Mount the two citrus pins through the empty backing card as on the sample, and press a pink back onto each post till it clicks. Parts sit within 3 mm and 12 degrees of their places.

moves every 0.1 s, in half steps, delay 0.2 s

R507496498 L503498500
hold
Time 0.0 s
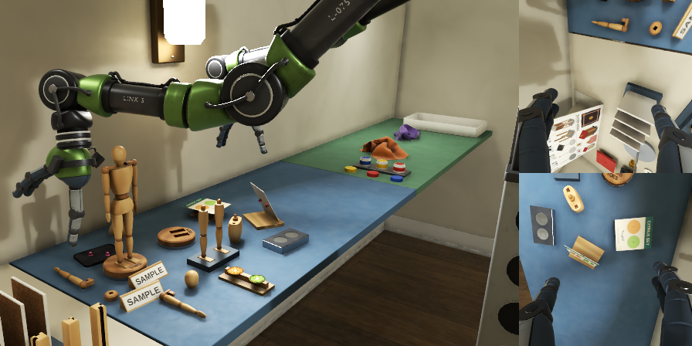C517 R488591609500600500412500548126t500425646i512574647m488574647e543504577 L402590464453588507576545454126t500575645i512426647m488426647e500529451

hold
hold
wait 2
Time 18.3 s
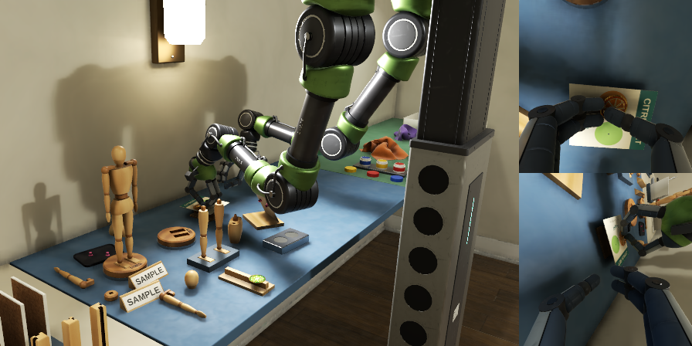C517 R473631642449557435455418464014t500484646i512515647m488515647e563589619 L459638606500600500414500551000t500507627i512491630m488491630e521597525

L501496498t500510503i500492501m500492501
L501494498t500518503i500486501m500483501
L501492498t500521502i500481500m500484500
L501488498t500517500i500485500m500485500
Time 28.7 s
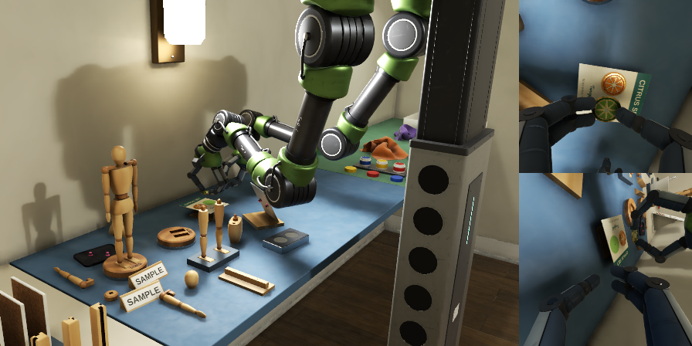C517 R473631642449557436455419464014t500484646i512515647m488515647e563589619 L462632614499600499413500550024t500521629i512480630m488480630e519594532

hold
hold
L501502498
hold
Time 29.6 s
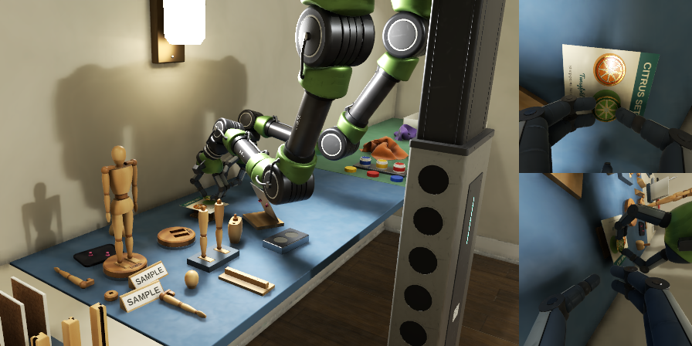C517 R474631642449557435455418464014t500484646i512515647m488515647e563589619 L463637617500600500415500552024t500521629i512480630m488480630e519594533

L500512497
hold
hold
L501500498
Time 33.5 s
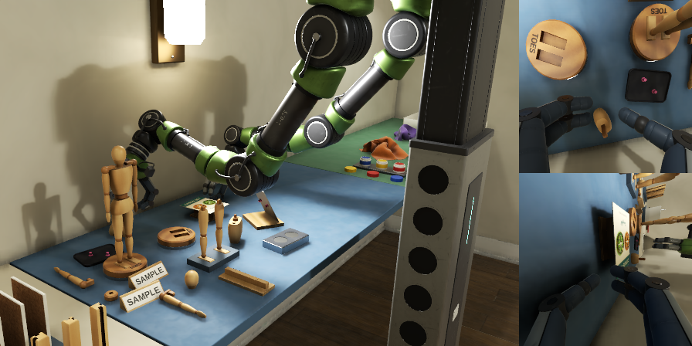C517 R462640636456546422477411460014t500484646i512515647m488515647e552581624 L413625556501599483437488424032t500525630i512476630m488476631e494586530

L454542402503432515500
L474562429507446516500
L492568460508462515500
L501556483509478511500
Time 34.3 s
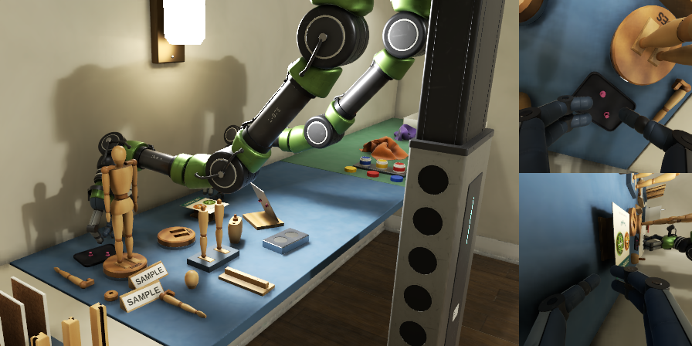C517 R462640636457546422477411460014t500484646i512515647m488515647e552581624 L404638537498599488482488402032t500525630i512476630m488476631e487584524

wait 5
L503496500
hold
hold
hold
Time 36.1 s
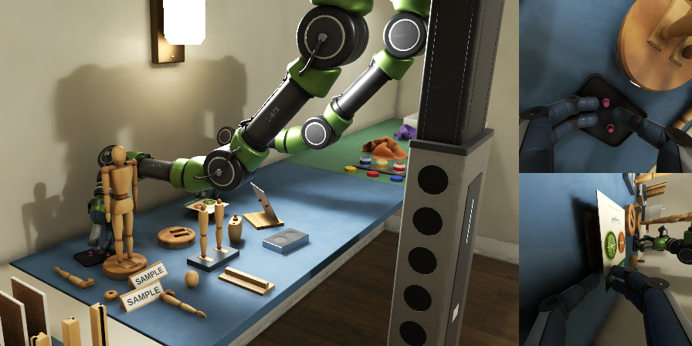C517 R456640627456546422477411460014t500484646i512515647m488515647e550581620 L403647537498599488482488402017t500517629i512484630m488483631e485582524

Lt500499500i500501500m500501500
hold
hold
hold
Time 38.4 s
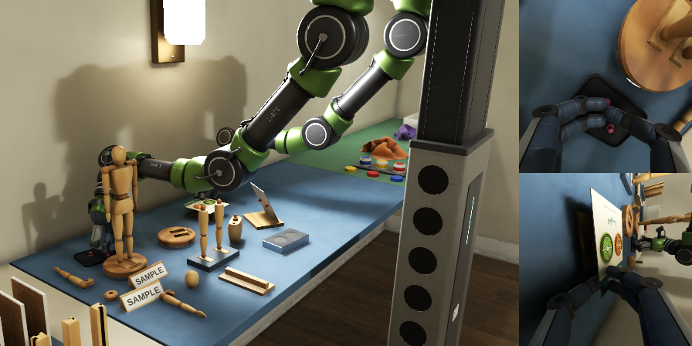C517 R456639626455542421479409464000t500493645i512509647m488509647e550581620 L403646537498599488482488402000t500507630i512493631m488494630e485583524

R500464497464500522500 L504476498
R501460496470500517500
R503466497
hold
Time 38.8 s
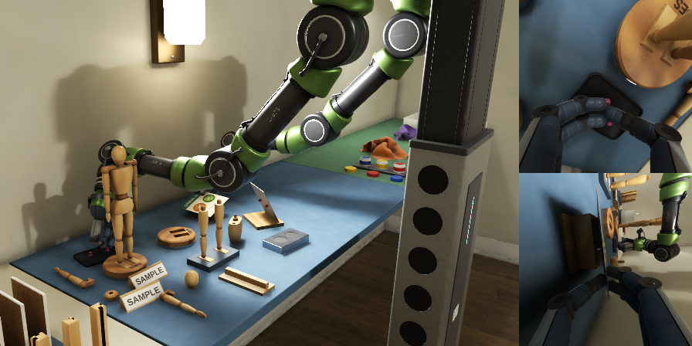C517 R455634625452520415490402483000t500494645i512508647m488509646e549579624 L403643537498599488482488402000t500507630i512493631m488494630e486583524

hold
R501496498499500502500
hold
hold
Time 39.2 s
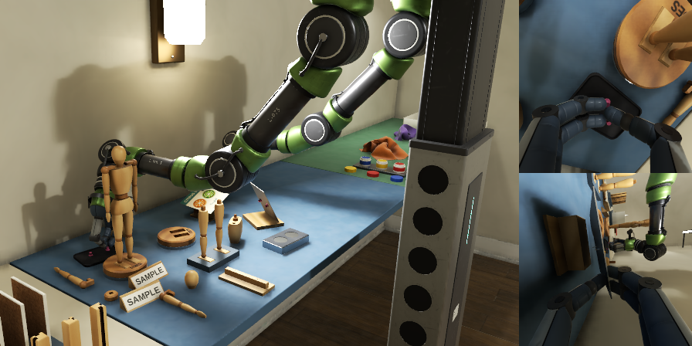C517 R455632625452516414492401486000t500494645i512508647m488509646e550579624 L403643537498599488482488402000t500507630i512493631m488494630e486583524

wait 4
R504496498
hold
hold
hold
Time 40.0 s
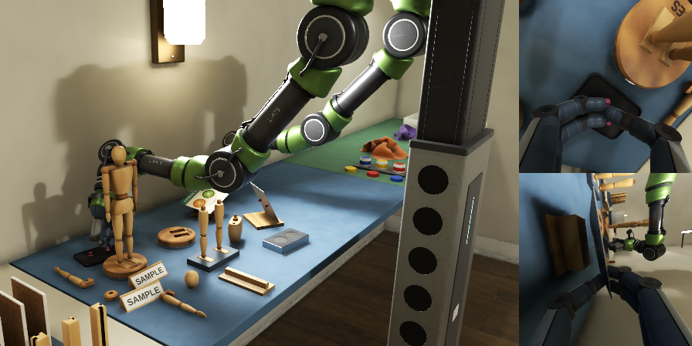C517 R455632625451516414492401486000t500494645i512508647m488509646e550579624 L403643537498599488482488402000t500507630i512493631m488494630e486583524

hold
R503486500 L504476508503500503500
R504472498 L506454521510500503500
R504458495496498502500 L520432548526502509500
R505448491489496504500 L533424572544502513500
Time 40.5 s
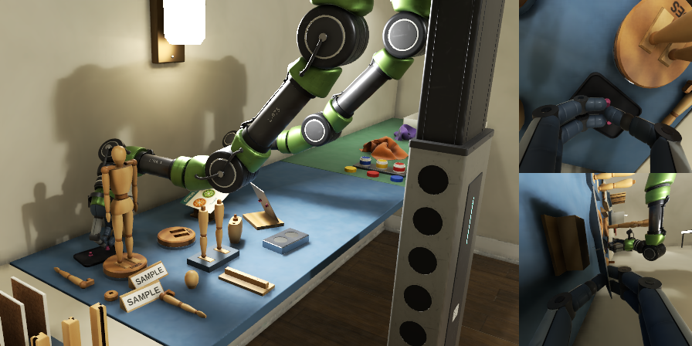C517 R455630625452516414492401486000t500494645i512508647m488509647e550580624 L403640538497599490482490402000t500507630i512493631m488494630e487584524

R509440486482492506500 L551420592561504517500
R511432483477490509500m500494498 L565418596570506516500
R514426480473488511500 L579416592575508513500
R515422476468488513500 L590416583578510510500
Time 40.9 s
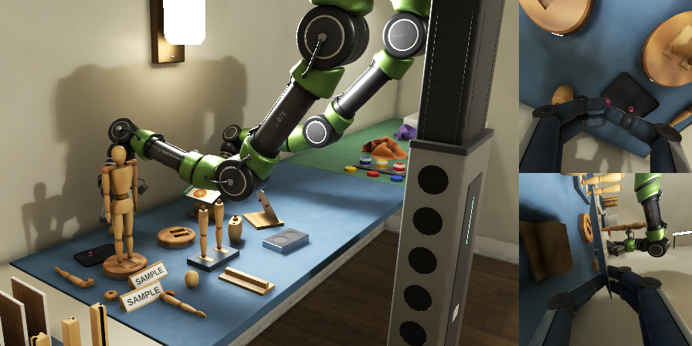C517 R456621623454508412495400494000t500494645i512508647m488509647e551580624 L410628552489598518480516403000t500507629i512493631m488494630e495589521

R516418477467488514500 L599418572579512506500
R516418477467488514500 L604422563580512501500
R518418479467486514500 L607428556579514496500
R517418480467486514500 L607434553579514490500
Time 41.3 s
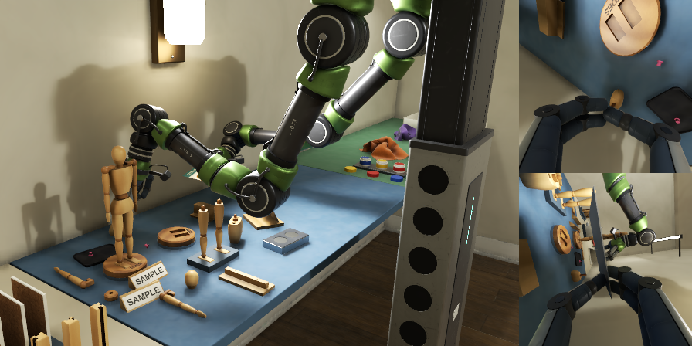C517 R458608619460489409502401511000t500494645i512508647m488509647e551580624 L424615565487581557474553419000t500506629i512494630m488494630e508596514

R517416480467486514500 L604440550577514483500
R517416480470488514500 L597444550575514479500
R516416477470488514500 L590446549576516475500
R515418476468488513500 L582448548576516472500
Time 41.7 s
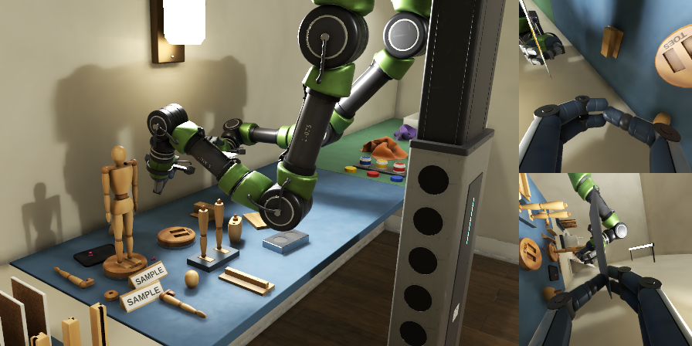C517 R461594616468470410509405529000t500494645i512508647m488509647e551580624 L441604575497551586474583451000t500506629i512494630m488494630e520600507

R515418473468486513500 L577444546574518471500
R513418475468486513500 L568440544573518469500
R515418476468486513500 L563434540571518468500
R515418476468486513500 L559428536571520468500
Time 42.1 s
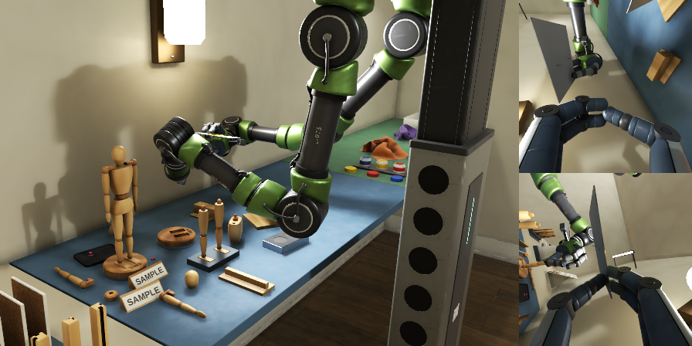C517 R463581612477453415512412545000t500494645i512508647m488509647e550581622 L454594583511512599485598490000t500506629i512494630m488494630e528601503

R515420479468486513500 L555422531571520471500
R515422479470486514500 L552414525571520471500
R513428482473488514500 L550408521570520472500
R514434483475488511500 L547402518569520474500
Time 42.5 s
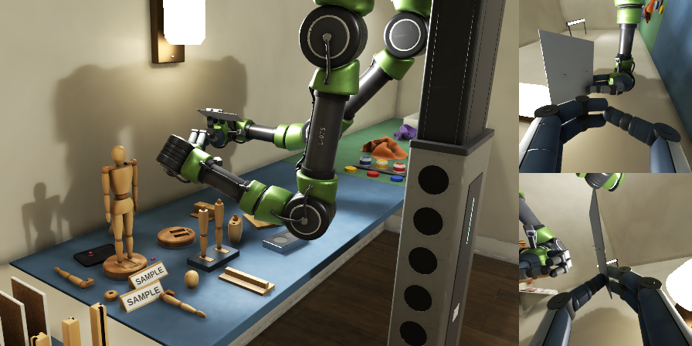C517 R465568609487438423514422560000t500494645i512508647m488509647e549581620 L464581589520470593503595530000t500506629i512494630m488494630e531602502

R512444486478490510500 L546400520562520479500
R512450486481492507500 L542404522550516484500
R509458489484494507500 L534418525532512490500
R508466491488494505500 L524438525
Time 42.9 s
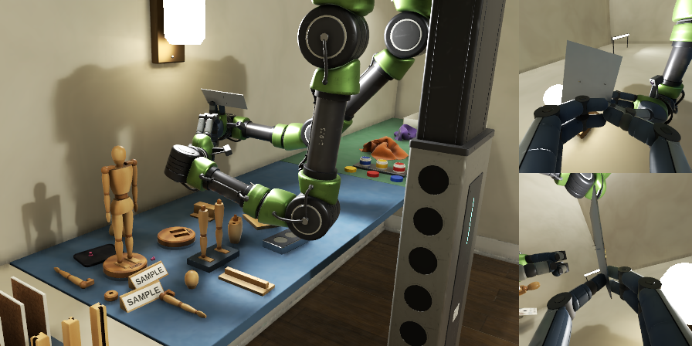C517 R467558607496428431515431571000t500494645i512508647m488509647e548581618 L471565592523438575519578559000t500506629i512494630m488494630e532602503

R506478492492496504500 L515462520
hold
R503494497
Rt500503499i500495497m500494497
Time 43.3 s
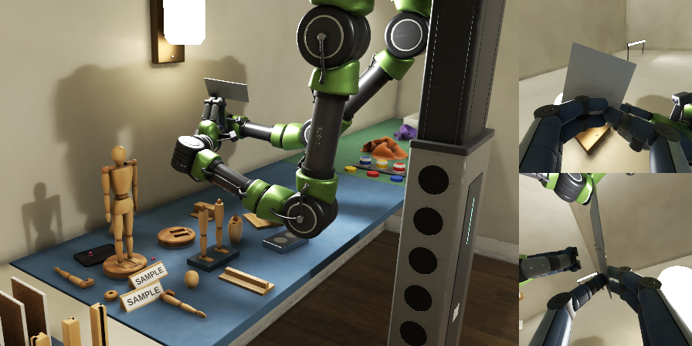C517 R468553606499424435514435575000t500494645i512508647m488508647e548581617 L474557595523432570523573564000t500506629i512494630m488494630e530601504

hold
hold
L501498498
hold
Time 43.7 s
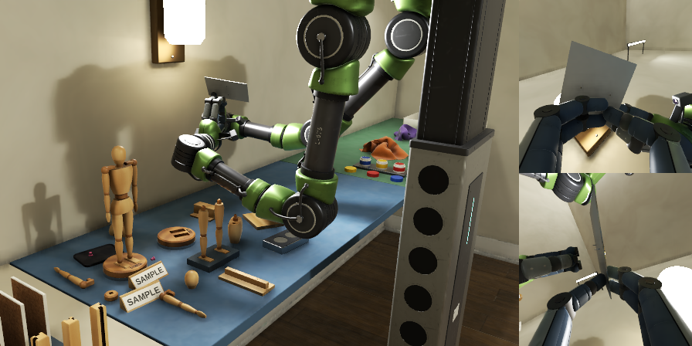C517 R468553606499424435514435575000t500493645i512507646m488508646e548581617 L474556595523432570523574564000t500506629i512494630m488494630e530601504

hold
L500520487496498505500t500501500i500499500m500499500
L499544476491498511500t500504500i500496500m500496500
L500568466478496523500t500509500i500492500m500492500
L504580464466494534500t500509500i500492500m500492500
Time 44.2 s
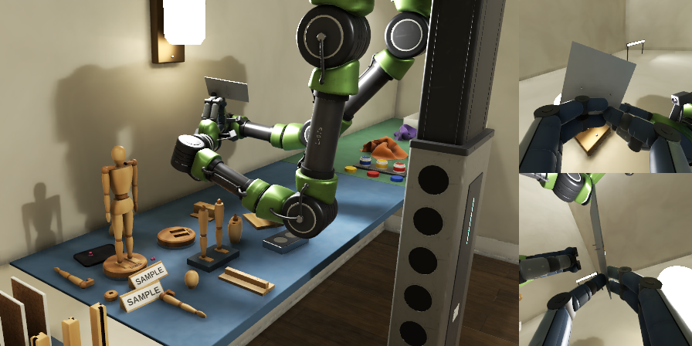C517 R467553606499424435514435575000t500493645i512507646m488508646e548581617 L473559594524434571521575563000t500507629i512493630m488493630e531602503

L504586461454494545500m500494500
L502586460448494550500
L496584455445496553500
L489580451444498552500
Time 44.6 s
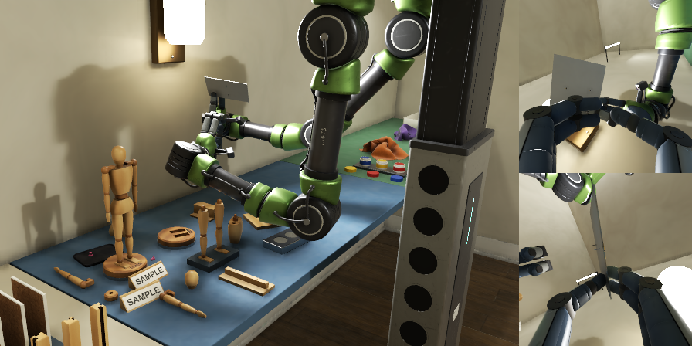C517 R468553606499424435514435575000t500493645i512507646m488508646e548581617 L474573588534457584501589545013t500516629i512486630m488486630e533602502

L480574446444500552500
L471568442442502551500
L465562439441504552500
L458556438439504551500
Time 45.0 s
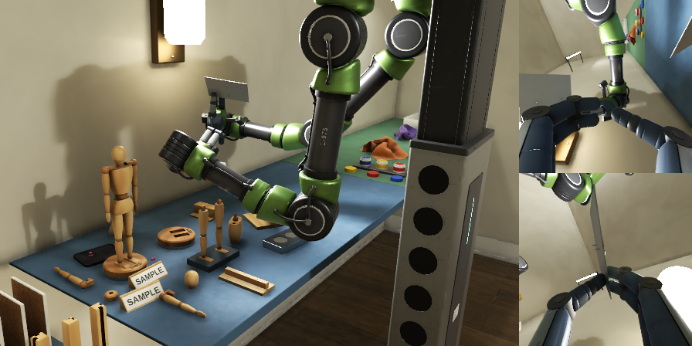C517 R468553606499424435514435575000t500493645i512507646m488508646e548581617 L471587580540496592474595516014t500516629i512485630m488485630e531602502

L453554440441506549500
L448552444439508548500
L446554447437510547500
L443556453437510547500
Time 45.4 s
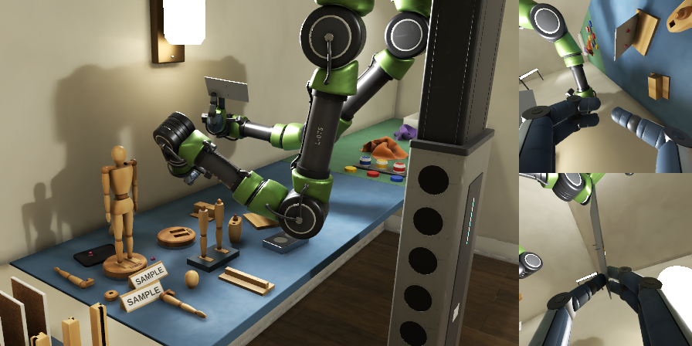C517 R467553606499424435514435575000t500493645i512507646m488508646e548581617 L463597570538537585448584487014t500516629i512485630m488485630e525601504

L443560455437510544500
L443562455436508543500
L448564454433508540500
L451564449431508539500
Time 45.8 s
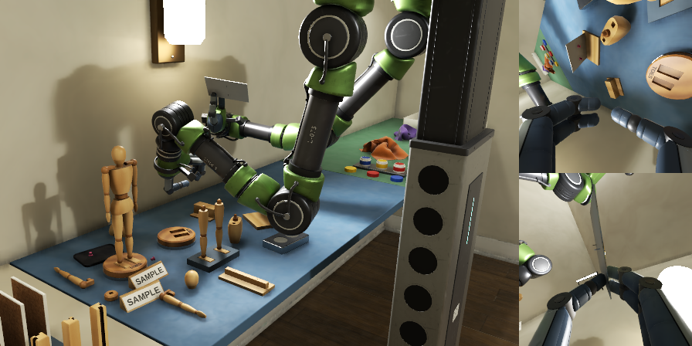C517 R467553606499424435514435575000t500493645i512507646m488508646e548581617 L454608562529572564428560465014t500516629i512485630m488485630e521600506

L458564444431508536500
L465562439432508534500
L472556437436508533500
L476552441442508529500
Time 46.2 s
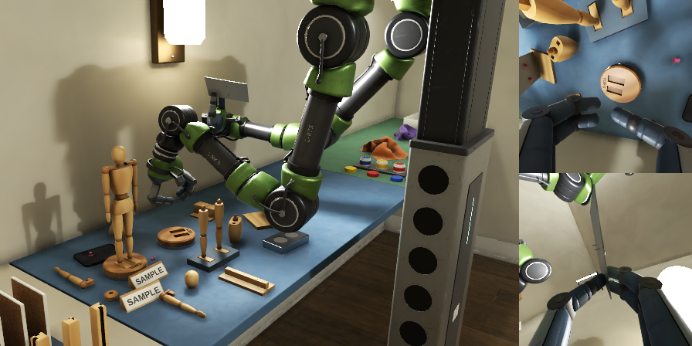C517 R467553606499424435514435575000t500493645i512507646m488508646e548581617 L446619553514594531417528452014t500516629i512485630m488485630e521600508

L484550453455506522500
L493550468470504514500
L498536483484502507500
L501520493
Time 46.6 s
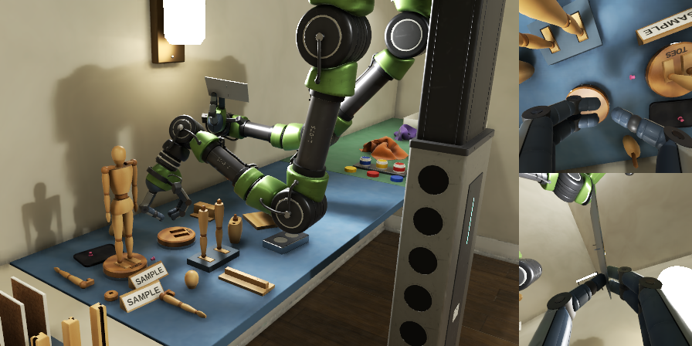C517 R468553606499424435514435575000t500493645i512507646m488508646e548581617 L442628544501600503413503451014t500516629i512485630m488485630e525601507

hold
hold
hold
hold
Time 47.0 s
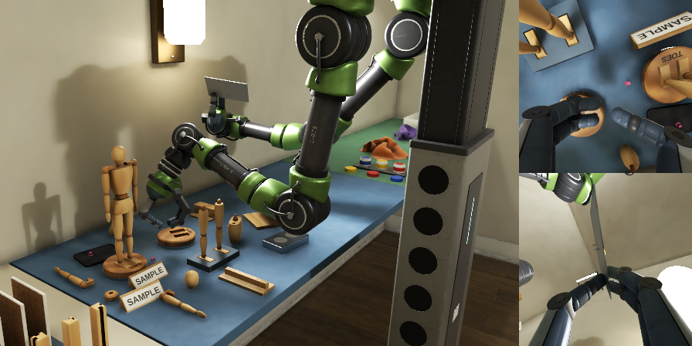C517 R467553606499424435514435575000t500493645i512507646m488508646e548581617 L442631543500600500413500451014t500516629i512485630m488485630e526601507

hold
Lt500503503i500497503m500497503
Lt500515513i500485512m500485512
Lt500537519i500464518m500464518
Lt500550514i500452514m500452514
Lt500543505i500456505m500456505
Lt500525498
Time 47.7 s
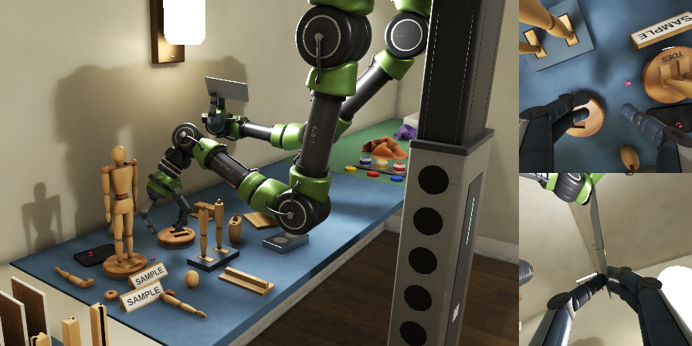C517 R467553606499424435514435575000t500493645i512507646m488508646e548581617 L442631543500600500413500451078t500549648i512454648m488454649e526601507

Lt500511497i500487497m500487497
hold
Li500498499m500498499
L503500497t500492500i500508500m500508500
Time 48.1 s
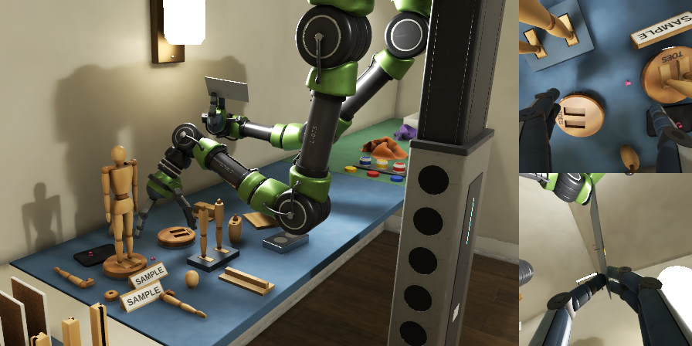C517 R467553606499424435514435575000t500493645i512507646m488508646e548581617 L442631543500600500413500451126t500574646i512427647m488426647e526601507

L502500494t500488500i500512500m500512500
L502502488501500498500t500489500i500512500m500511500
L502504486t500490499i500511499m500510499
L504508483501502498500t500489500i500511500m500510500
L505510481501502498500t500489500i500510500m500510500
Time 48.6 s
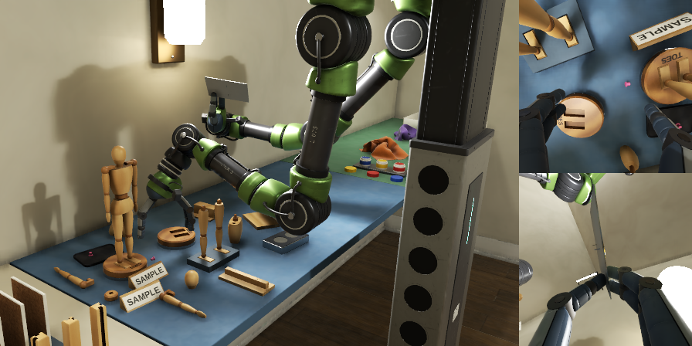C517 R467553606499424435514435575000t500493645i512507646m488508646e548581617 L442631542501600500413501451107t500563646i512439647m488438647e527601506

Ri500496499m500493497 L505512481503502497500t500498500i500502500m500501500
L504516480504502495500t500499500i500503500m500502500
L504520483t500499500
L503524487501502496500
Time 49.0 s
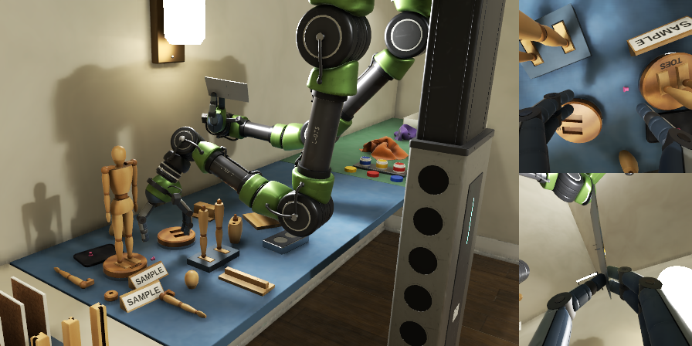C517 R468553606499424435514435575000t500494645i512508646m488508646e548581617 L442633539502600501412502452090t500554646i512448647m488446647e528601505

L502522494t500500499i500501500m500499500
L503520497t500499500i500502500m500501500
L501518498501500498500t500499500i500501500m500503500
L501516498t500498500i500501500m500501500
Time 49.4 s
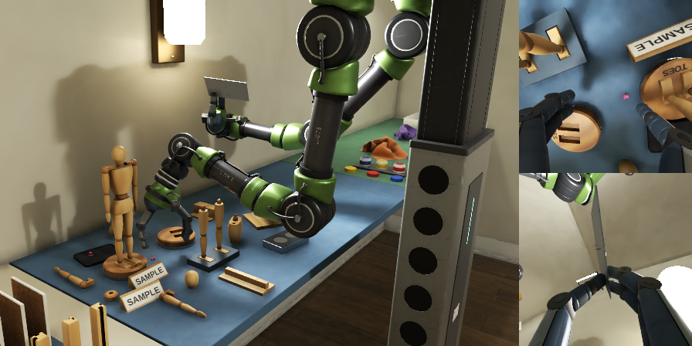C517 R467553606499424435514435575000t500493645i512508647m488508646e548581617 L442637537504600502412505453088t500553645i512450647m488447647e529601504

L501514498m500502500
L503510500t500498500i500501500
L503506500t500499500i500499500
Lt500501500
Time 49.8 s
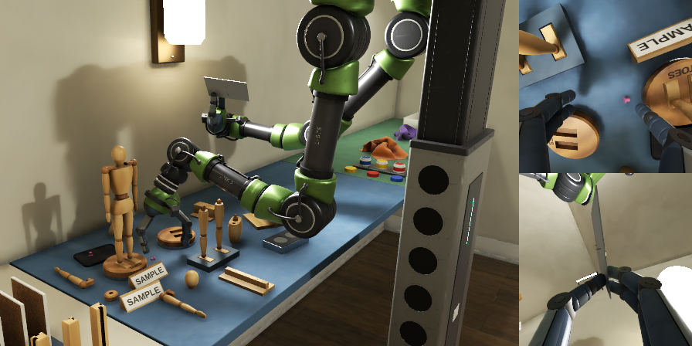C517 R467553606499424435514435575000t500493645i512508647m488508646e548581617 L442639537505600503412506453085t500551645i512450647m488449647e530601504

Lt500501500i500499500
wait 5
L500502500
L500506500
L500510500
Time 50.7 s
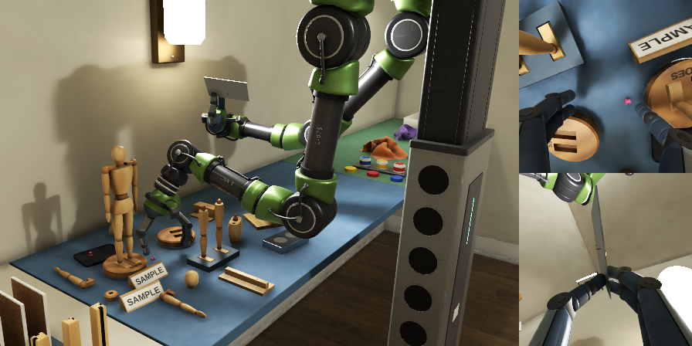C517 R467553606499424435514435575000t500493645i512508647m488508646e548581617 L443640537505600503412506453085t500551645i512450647m488449647e530601504

L502512501
L502512501
L503512500
L503510500
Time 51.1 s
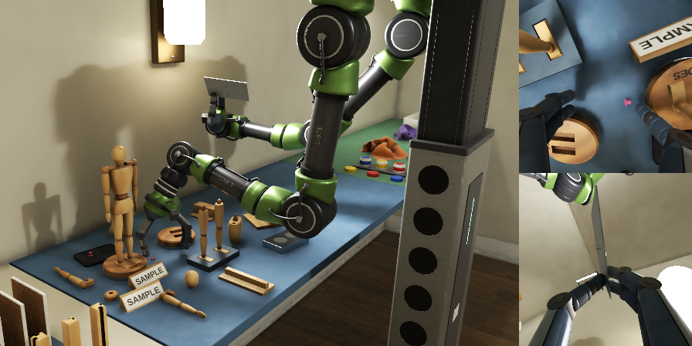C517 R467553606499424435514435575000t500493645i512508647m488508646e548581617 L442642537505600503412506453085t500551645i512450647m488449647e530601504

L501510498
L501508498
L501506498
Ri500495497 L503504500
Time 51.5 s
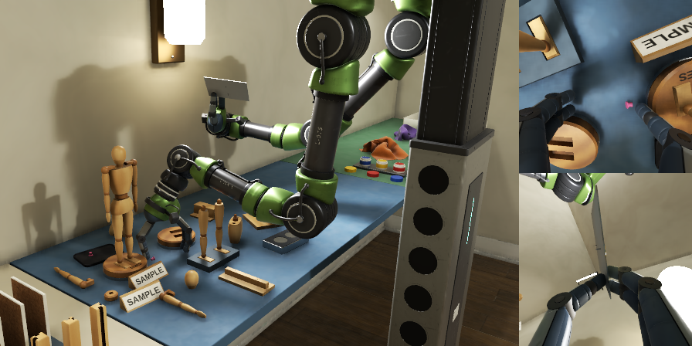C517 R467553606499424435514435575000t500493645i512508647m488508646e548581617 L442644537505600503412506453085t500551645i512450647m488449647e530601504

hold
L503502500
hold
Lt500499500
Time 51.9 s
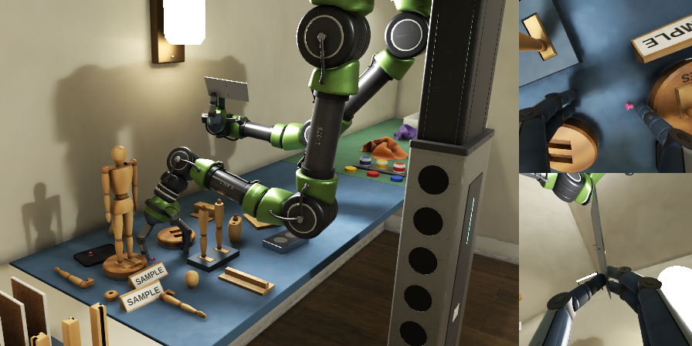C517 R468553606499424435514435575000t500493645i512507646m488508646e548581617 L442645537505600503412505453085t500552645i512450647m488449647e530601504

L500504500
hold
L503498500500500500500
L503498500
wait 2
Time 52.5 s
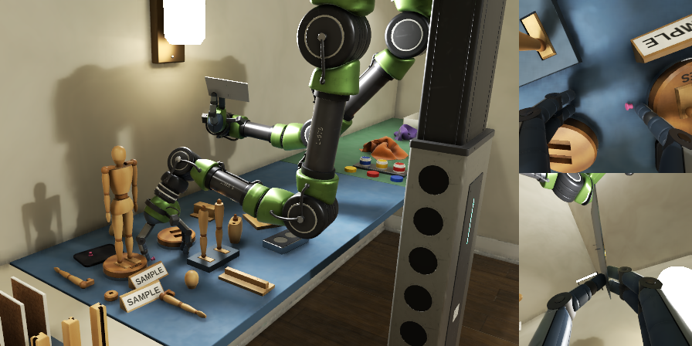C517 R468553606499424435514435575000t500493645i512507646m488508646e548581617 L442645537504600502412505452084t500551645i512450647m488449647e531601504

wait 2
L506498499
L507498501
L512496502
L513492506
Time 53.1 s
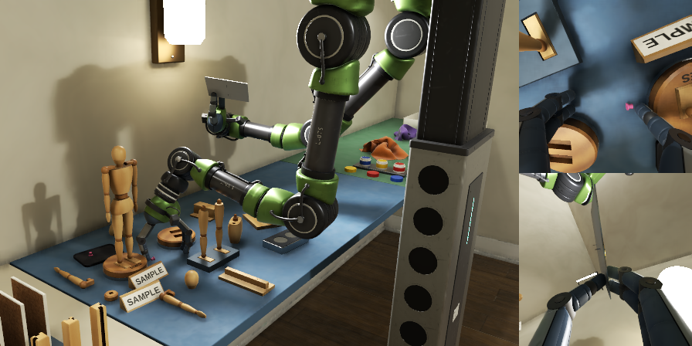C517 R467553606499424435514435575000t500493645i512507646m488508646e548581617 L443645537504600502412505453084t500551645i512450647m488449647e531602504

L515490507
L514490509
L514490509
L512492507
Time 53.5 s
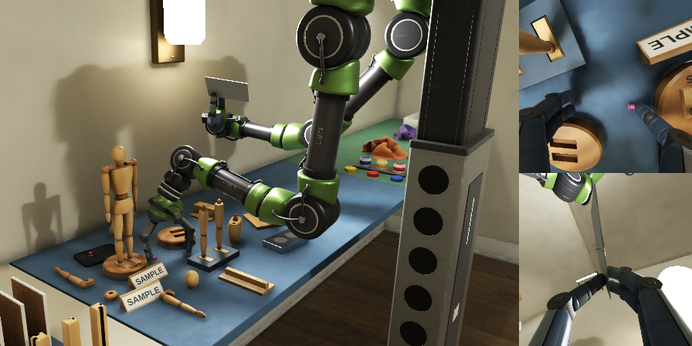C517 R468553606499424435514435575000t500493645i512507646m488508646e548581617 L445644538504600502412505453084t500551645i512450647m488449647e532602503

L513492506
L512494505
L506490502
L500486500
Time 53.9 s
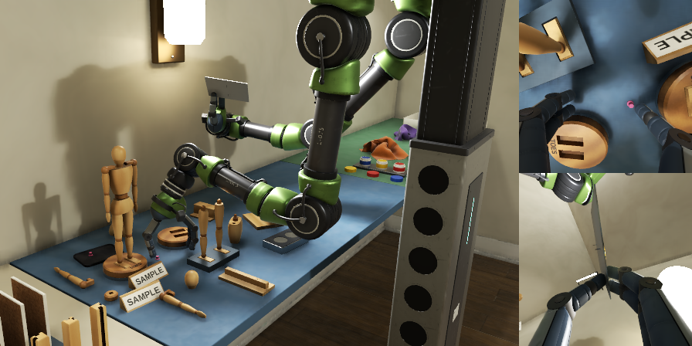C517 R467553606499424435514435575000t500493645i512507646m488508646e548581617 L446642540504600502412505453084t500551645i512450647m488449647e532602503

L497476497
L498468499
L501464498
L501464498
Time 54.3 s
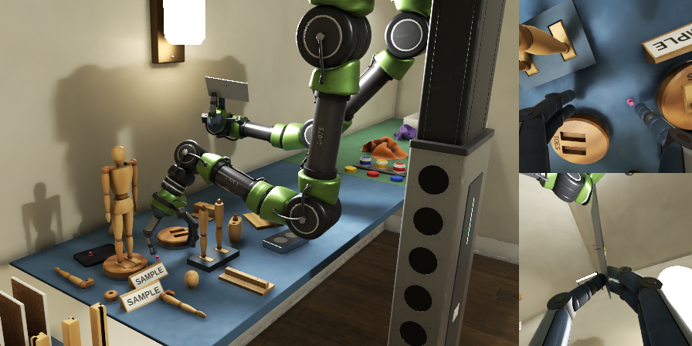C517 R467553606499424435514435575000t500493645i512507646m488508646e548581617 L446639540504600502412505453084t500551645i512450647m488449647e532602503

L503474500
hold
L503494500
hold
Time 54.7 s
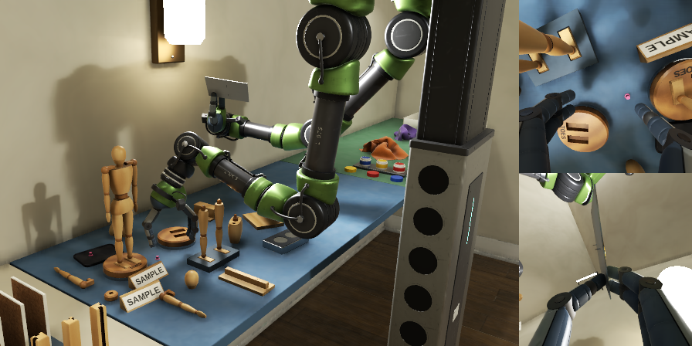C517 R468553606499424435514435575000t500493645i512507646m488508646e548581617 L446635540504600502412505453084t500551645i512450647m488449647e531601504

L501498498
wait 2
Lt500502500i500499500m500499500
Lt500504501i500493501m500494501
Lt500515501i500486501m500489501
Lt500521500i500484501m500481500
Lt500516500i500484499m500486500
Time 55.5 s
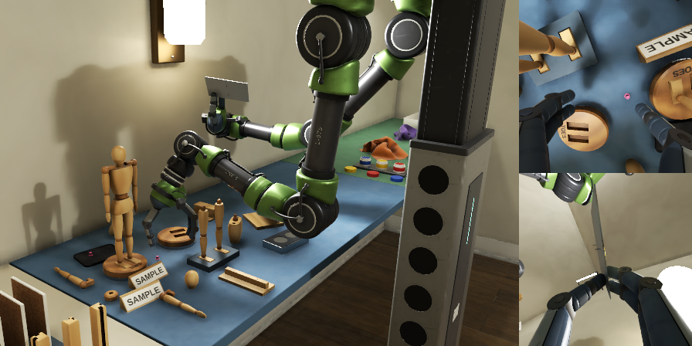C517 R467553606499424435514435575000t500493645i512507646m488508646e548581617 L446635539505600502412505453090t500554646i512446647m488446647e531601504

Ri500496499
Lt500503500i500493499m500495499
Lt500503499m500496499
hold
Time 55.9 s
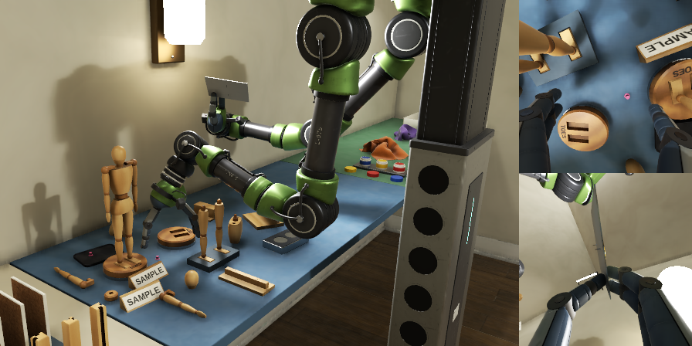C517 R467553606499424435514435575000t500493645i512508646m488508646e548581617 L446635539504600502412505453126t500572646i512429647m488430648e531601504

Lt500492499i500510500m500508499
L498500499499500502500t500488500i500512500m500512500
L494500498499500504500t500488500i500511500m500511500
L491500498t500489500i500510500m500511500
